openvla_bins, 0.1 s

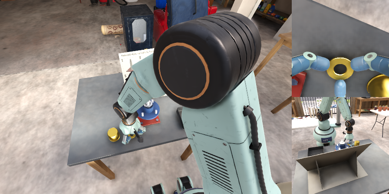R -73 195 669, 0 64 77, -100 6 -5, 35, tips 0 -26 132, 22 12 133, -22 13 133. Base. Camera 650, 0 -64 -77

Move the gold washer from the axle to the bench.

128 129 130 128 128 128 37 128 125 130 132 130 130 124 130 131 128 128 128
